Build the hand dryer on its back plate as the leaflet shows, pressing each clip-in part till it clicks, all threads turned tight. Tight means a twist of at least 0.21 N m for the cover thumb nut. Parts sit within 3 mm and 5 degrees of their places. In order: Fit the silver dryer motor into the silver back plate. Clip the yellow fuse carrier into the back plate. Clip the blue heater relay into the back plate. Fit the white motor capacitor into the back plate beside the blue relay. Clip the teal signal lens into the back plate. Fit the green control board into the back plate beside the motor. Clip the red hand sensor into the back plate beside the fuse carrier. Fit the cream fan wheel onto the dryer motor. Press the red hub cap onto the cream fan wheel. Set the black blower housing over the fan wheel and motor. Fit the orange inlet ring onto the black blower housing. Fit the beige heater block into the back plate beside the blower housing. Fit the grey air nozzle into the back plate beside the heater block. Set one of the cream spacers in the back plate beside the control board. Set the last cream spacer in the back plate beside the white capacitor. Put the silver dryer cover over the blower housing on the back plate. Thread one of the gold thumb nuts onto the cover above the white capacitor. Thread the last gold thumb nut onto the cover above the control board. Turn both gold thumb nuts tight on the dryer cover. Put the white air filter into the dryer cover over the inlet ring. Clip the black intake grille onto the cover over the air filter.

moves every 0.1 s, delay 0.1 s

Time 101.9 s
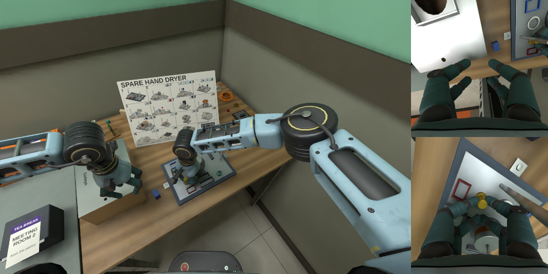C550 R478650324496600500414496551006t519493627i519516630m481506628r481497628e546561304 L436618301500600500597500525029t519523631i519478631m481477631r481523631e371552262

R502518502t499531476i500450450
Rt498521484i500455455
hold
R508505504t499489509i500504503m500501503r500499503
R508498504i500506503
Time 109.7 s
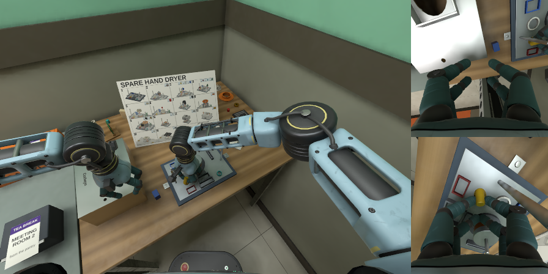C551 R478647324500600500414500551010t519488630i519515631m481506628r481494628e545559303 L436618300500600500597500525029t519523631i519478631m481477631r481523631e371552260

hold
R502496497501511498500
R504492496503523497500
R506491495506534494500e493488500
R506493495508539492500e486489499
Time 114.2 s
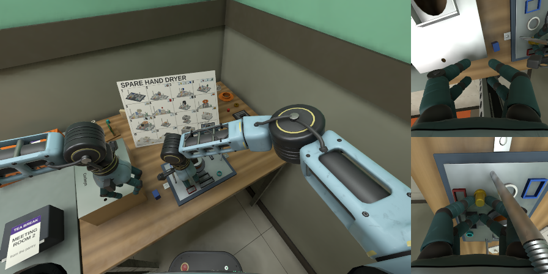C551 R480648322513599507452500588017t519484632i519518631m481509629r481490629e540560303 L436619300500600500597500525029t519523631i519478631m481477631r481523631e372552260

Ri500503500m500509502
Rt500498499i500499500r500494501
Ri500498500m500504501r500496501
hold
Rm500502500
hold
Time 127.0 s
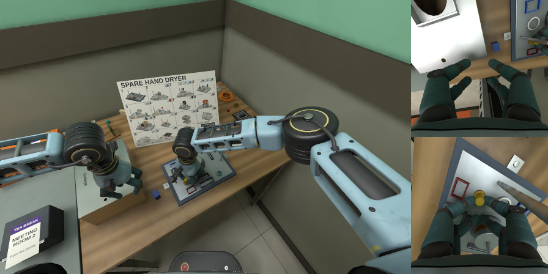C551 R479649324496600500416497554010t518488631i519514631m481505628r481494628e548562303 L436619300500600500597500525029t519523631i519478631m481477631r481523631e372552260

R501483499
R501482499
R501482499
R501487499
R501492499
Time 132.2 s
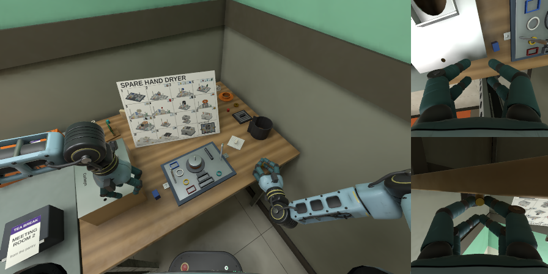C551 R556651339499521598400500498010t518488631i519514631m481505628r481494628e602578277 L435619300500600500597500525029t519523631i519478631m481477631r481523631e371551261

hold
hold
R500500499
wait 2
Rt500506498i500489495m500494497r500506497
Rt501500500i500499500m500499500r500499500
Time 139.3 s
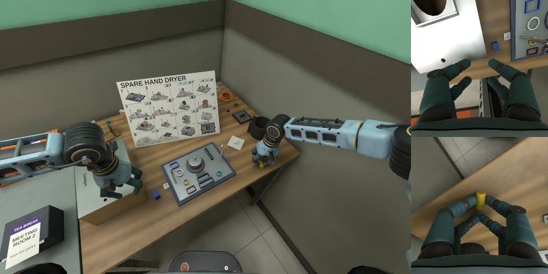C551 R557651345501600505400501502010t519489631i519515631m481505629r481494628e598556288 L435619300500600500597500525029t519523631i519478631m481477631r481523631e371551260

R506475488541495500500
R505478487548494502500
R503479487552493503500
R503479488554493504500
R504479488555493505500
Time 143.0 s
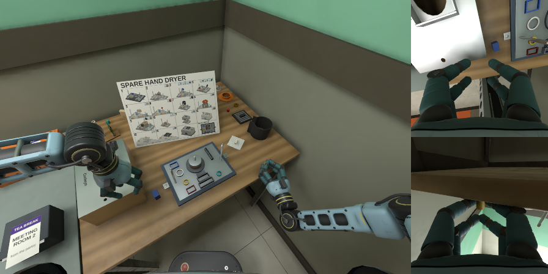C550 R562652339485499599401501485010t518489631i519515631m481505629r481494628e604585268 L435619300500600500597500525029t519523631i519478631m481477631r481523631e371551261

R500499500
hold
hold
hold
hold
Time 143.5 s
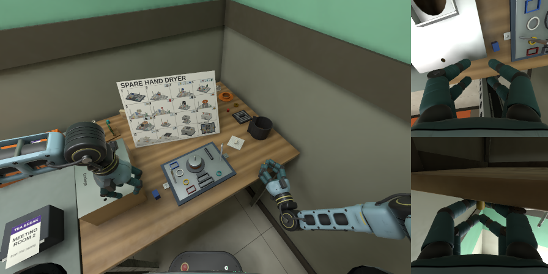C550 R562652339485500599401501485010t519489631i519515631m481505629r481494628e604585268 L435619300500600500597500525029t519523631i519478631m481477631r481523631e371551261

hold
R501500499t500505498i500491497m500495498r500505498
Rt499500500i500501500m500499500r500499500
Rt500498500i500502500m500502500r500498500
Rt500496500i500504500m500504500r500496500
Rt501490500i500509500m500512501r500490501
Rt500490500m500513502r500489502
Rt500494500i500503500m500511502r500490502
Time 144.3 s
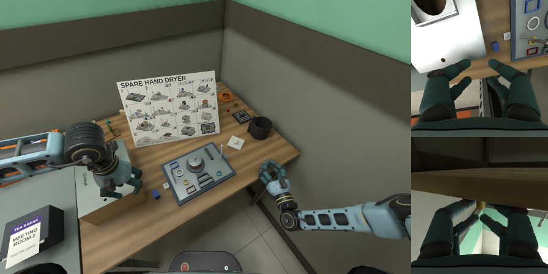C551 R562652339485500599401501485024t519482631i519522632m481512630r481487629e604585268 L435619300500600500597500525029t519523631i519478631m481477631r481523631e371551261

Rt500498500i500499499m500507501r500493501
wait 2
R500499499i500499500
Rm500501500
R500498499
hold
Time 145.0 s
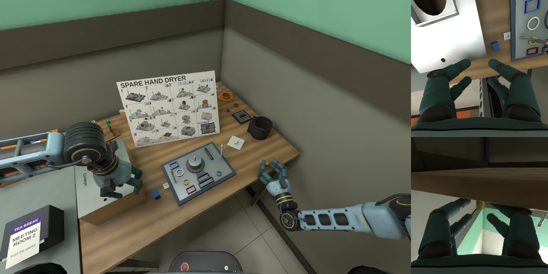C550 R562652338485500599401501485028t519478631i519522631m481522631r481478631e604585268 L435619300500600500597500525029t519523631i519478631m481477631r481523631e371551261

R501498494
R502497485
R503490479
R503479480
R502469485
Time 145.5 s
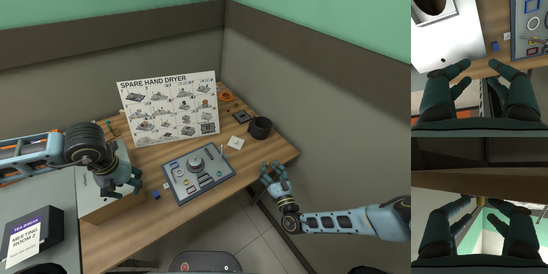C551 R562650334485500599401501485028t519478631i519522631m481522631r481478631e607583265 L435619300500600500597500525029t519523631i519478631m481477631r481523631e371551261

R501463492
R500460496
R500459498
R500460499
R500463499
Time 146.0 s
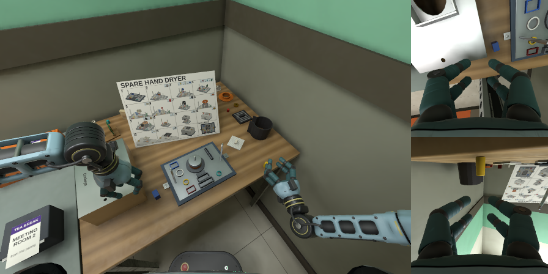C550 R563636332485501599401501485028t519478631i519522631m481522631r481478631e614573259 L435619300500600500597500525029t519523631i519478631m481477631r481523631e371551261

R500471499
hold
hold
R500497499
hold
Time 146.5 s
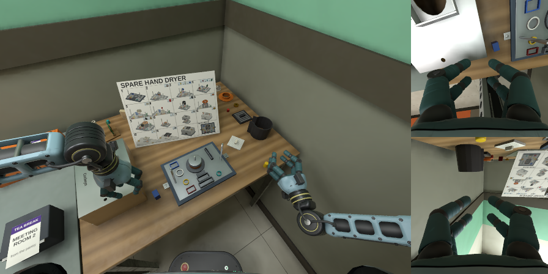C550 R563627332485500599401501485028t519478631i519522631m481522631r481478631e617569256 L435619300500600500597500525029t519523631i519478631m481477631r481523631e371551261

hold
R500503503489501499500t500495500i500505500m500505500r500494500e503490499
R499507507477503497500
R499512511463504496500
R498515513454505495500t500498500
R497516514449505495500
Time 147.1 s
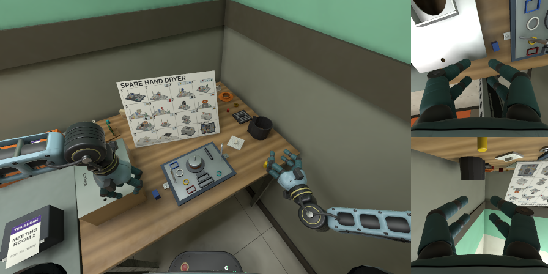C550 R563630335489525596401501489037t519473631i519527631m481527631r481473631e619563254 L435619300500600500597500525029t519523631i519478631m481477631r481523631e371551261

R494515514447504496500
R493516514446504497500
R494518515445504498500e478478556
R495518516445505499500
R496517517445505499500
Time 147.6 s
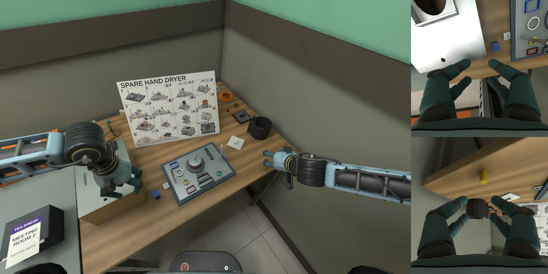C550 R563639341498583556400501495038t519472631i519527631m481527631r481472631e614556269 L435619300500600500597500525029t519523631i519478631m481477631r481523631e371551261

R496513515451505499500
R494510511460504500500
R494506506473503501500
hold
hold
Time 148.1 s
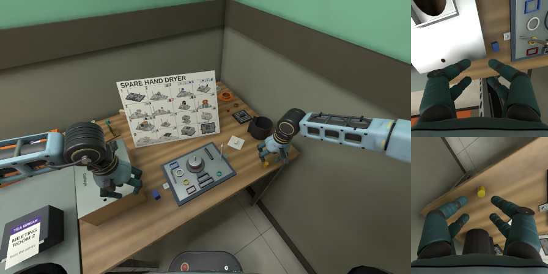C551 R562644344500600503400500501038t519472631i519527631m481527631r481472631e600555286 L435619300500600500597500525029t519523631i519478631m481477631r481523631e371551260

hold
hold
hold
R500510500
R500518500
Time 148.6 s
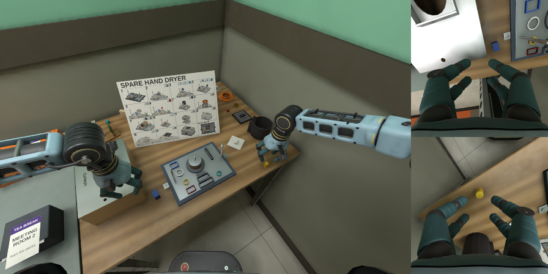C551 R561645345500600500400500501038t519472631i519527631m481527631r481472631e599555287 L435619300500600500597500525029t519523631i519478631m481477631r481523631e371551260

R500523500
R500521500
R500514499500500500500
hold
hold
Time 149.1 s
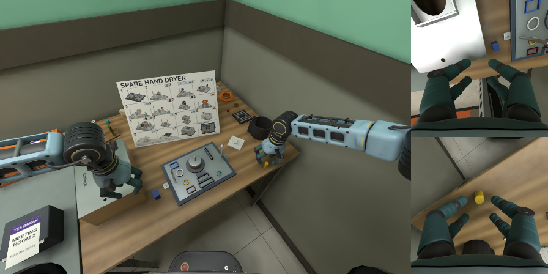C551 R561652345500600500400500501038t519472631i519527631m481527631r481472631e597559288 L435619300500600500597500525029t519523631i519478631m481477631r481523631e371551260

hold
hold
Rt500505500i500495500m500495500r500505500
hold
Rt500505500i500495500m500495500
Rt500505500i500495500m500495500r500504500
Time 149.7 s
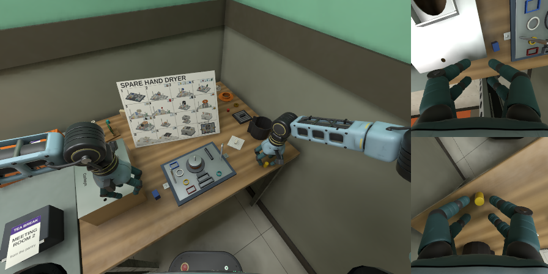C551 R561652345500600500400500501029t519477631i519523631m481523631r481476631e597559288 L435619300500600500597500525029t519523631i519478631m481477631r481523631e371551260

Rt500505500i500495500m500495500r500504500
Rt500505500i500495500m500495500r500504500
Rt500505500i500495500m500495500r500504500
Rt500505500i500495500m500495500r500504500
Rt500505500i500495500m500495500r500504500
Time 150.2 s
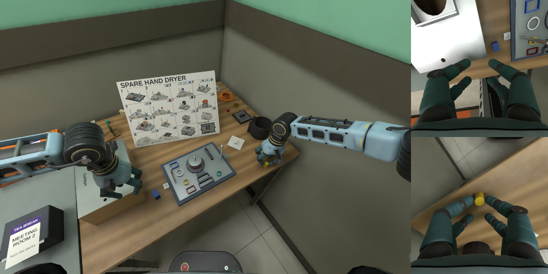C551 R561652345500600500400500501015t519485631i519516631m481516631r481482631e597559289 L435619300500600500597500525029t519523631i519478631m481477631r481523631e371551260

Rt500505500i500495500m500495500r500504500
Rt500500499i500500499m500495500r500504500
Rt500499499i500500499r500504500
Rr500501500
Rt500507498i500491497m500494497r500505498
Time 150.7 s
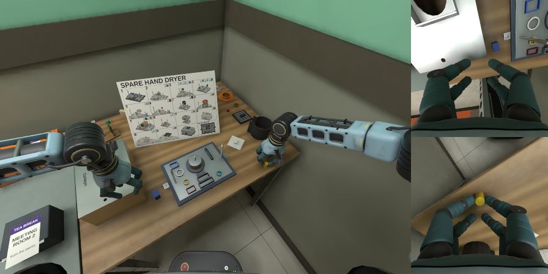C551 R561652345500600500400500501014t519485631i519516631m481510631r481487631e597559289 L435619300500600500597500525029t519523631i519478631m481477631r481523631e371551260

Rt500512496i500484494m500488494r500512495
Rt500515495i500479491m500483491r500517492
Rt500513495i500479491m500487493
Rr500511494
hold
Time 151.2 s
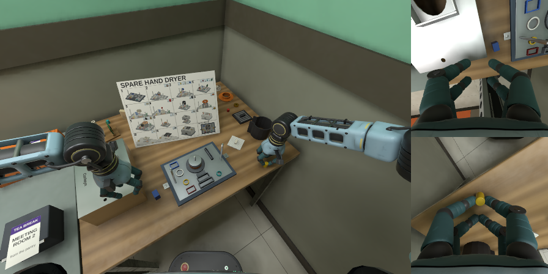C551 R561652345500600500400500501010t519488631i519514631m481504628r481493628e597559289 L435619300500600500597500525029t519523631i519478631m481477631r481523631e371551260

hold
R492488497500501500500
R482476495500503500500
R464465490500506500500e496482505
R449462486500509500500e487481512
R437460483500511500500
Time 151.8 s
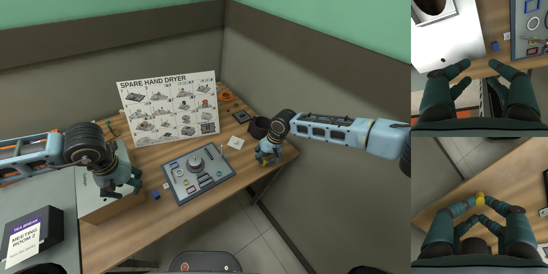C551 R554646343500600500400500505010t519488631i519514631m481504628r481493628e596555290 L435619300500600500597500525029t519523631i519478631m481477631r481523631e371551260

R432460482500512500500
R431460481500513500500
R431461481499513500500e468485519 Le499500501
R432468481499513500500e463488520
R433479481500512500500e458492520
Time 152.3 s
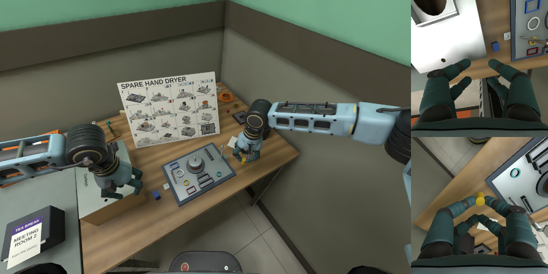C551 R528631337500600500402500522010t519488631i519514631m481504628r481493628e586549297 L435620300500600500597500525029t519523631i519478631m481477631r481523631e371551261

R432497481500512500500e451501520
R431514481500512501500e446510519
R429526480500513501500e439517516
R429532480500513501500
R432534481500513501500
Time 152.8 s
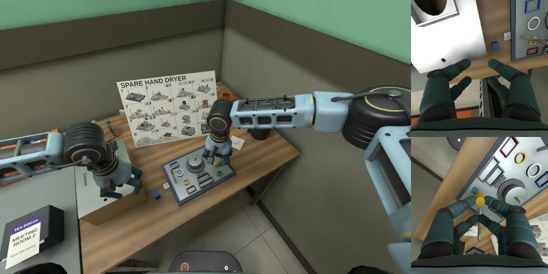C551 R500632330501600500408501538010t519488631i519514631m481504628r481493628e564552304 L435619300500600500597500525029t519523631i519478631m481477631r481523631e371551261

R438535482501511501500
R452533486501509501500
R467529490501506501500
R483520495
hold
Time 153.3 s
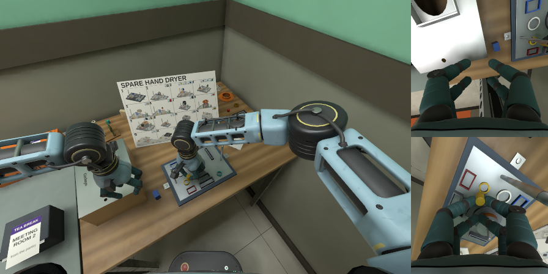C551 R479644324501600500414501550010t519488631i519514631m481504628r481493628e547561303 L436619300500600500597500525029t519523631i519478631m481477631r481523631e372551261

hold
R501501499
hold
hold
hold
hold
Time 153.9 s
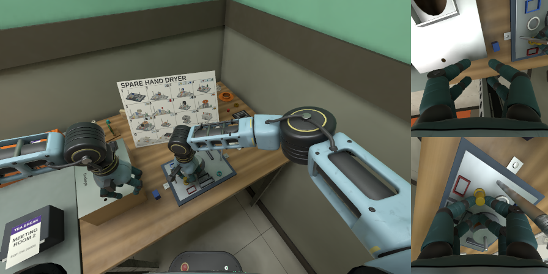C551 R478646324500600500414500551010t519488631i519514631m481504628r481493628e546562303 L436619300500600500597500525029t519523631i519478631m481477631r481523631e372551261

R502499499
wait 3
R501500499500500501500
R501501498500500502500
R502503498
R502503499500500502500
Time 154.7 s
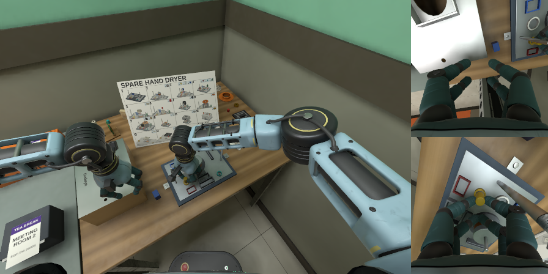C551 R478647324499600500414499551010t519488631i519514631m481504628r481493628e547562303 L436619300500600500597500525029t519523631i519478631m481477631r481523631e372551261

R502504500
R501505499
R501505499
hold
hold
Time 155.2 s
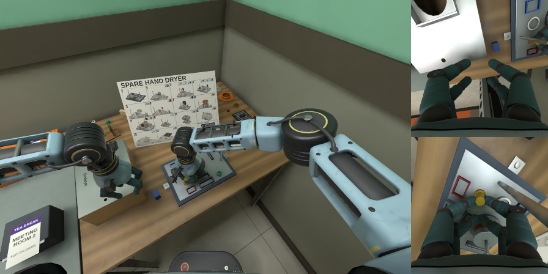C551 R479649324498600500414498551010t519488631i519514631m481504628r481493628e547564303 L436619300500600500597500525029t519523631i519478631m481477631r481523631e372551261

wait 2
Rt500506497i500489496m500494497r500506497
Rt500499500i500499500m500499500r500499500
Rt500498500i500502500m500502500r500498500
Rt500496500i500504500m500504500r500496500
Rt500495500i500506500m500510501r500495501
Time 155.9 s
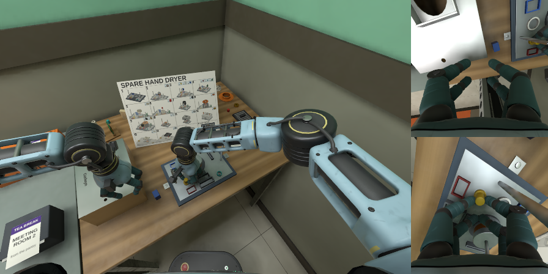C551 R479649324498600500414498551015t519485631i519517631m481506628r481490629e547564303 L436619300500600500597500525029t519523631i519478631m481477631r481523631e372551261

Rt500495500m500511502r500493502
Ri500501500m500510502r500493502
Rm500507502
Rr500496501
hold
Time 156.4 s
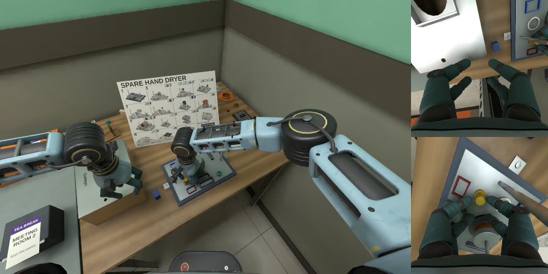C551 R479649324498600500414498551023t519480631i519520631m481518631r481481631e547564303 L436619300500600500597500525029t519523631i519478631m481477631r481523631e372551261

hold
R501499499m500501500
R501498499
R501495499
R501492499
R500490499
R500490499e500493501
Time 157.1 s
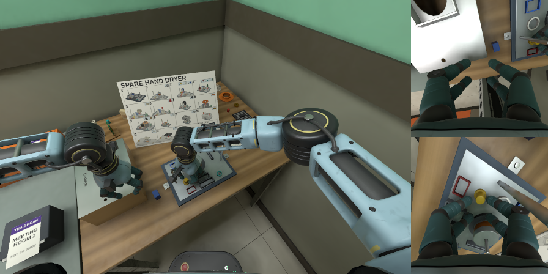C551 R479647324498600500414498551023t519480631i519519631m481519631r481481631e548563303 L436619300500600500597500525029t519523631i519478631m481477631r481523631e372551261

R499491500e498493501
R500493500
hold
hold
hold
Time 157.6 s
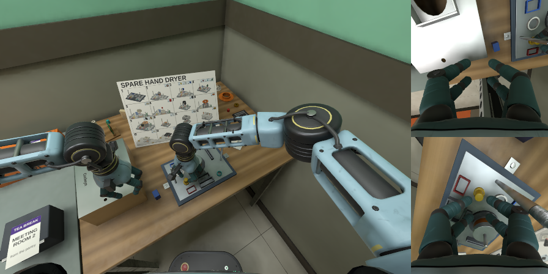C551 R478644324498600500414498551023t519480631i519519631m481519631r481481631e548561304 L436619300500600500597500525029t519523631i519478631m481477631r481523631e372551261

hold
Rt500504500i500495500m500495500r500505500
hold
Rt500504500i500495500m500495500r500505500
Rt500504500i500495500m500495500r500505500
Rt500504500i500495500m500495500r500505500
Rt500504500i500495500m500495500r500505500
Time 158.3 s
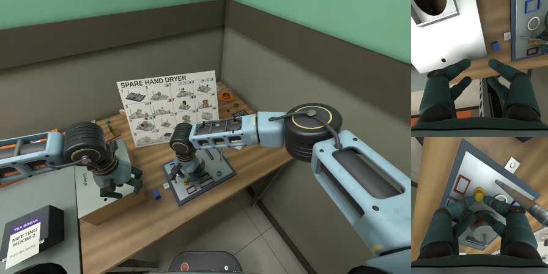C551 R478644324498600500414498551011t519486631i519513631m481513631r481487631e548561304 L436619300500600500597500525029t519523631i519478631m481477631r481523631e372551261

Rt500504500i500495500m500495500r500505500
Rt500504500i500495500m500495500r500505500
Rt500504500i500495500m500495500r500505500
Rt500504500i500496500m500496500r500504500
Rt500504500i500497500
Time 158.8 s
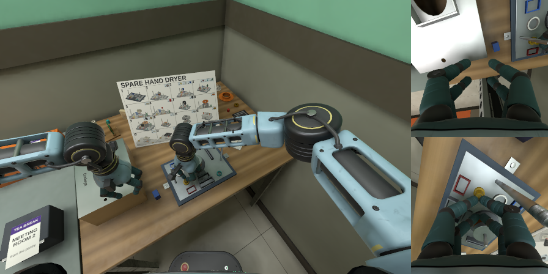C551 R478644324498600500414498551000t519492631i519506631m481507632r481493632e548561304 L436619300500600500597500525029t519523631i519478631m481477631r481523631e372551261

Rt500503499i500494498m500494498r500506498
Rt500505498i500491496m500490496r500510496
R501500499t500503498i500493497m500493497r500507497
Rm500493497r500507497
Rt500503499
hold
Rm500494497r500506497
R501501499
R501503499
R501505499
R501508498t500505498i500491496m500491496r500509496
R501511499
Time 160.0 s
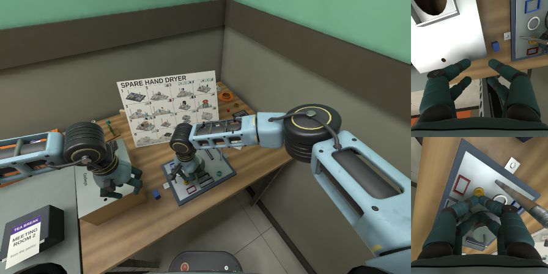C550 R478645324498600500414498551000t519493631i519505631m481506631r481494631e547561304 L436619300500600500597500525029t519523631i519478631m481477631r481523631e372551261

R501513499r500510496
R502514499t500506498i500490496m500490496
R501515498t500506498
hold
hold
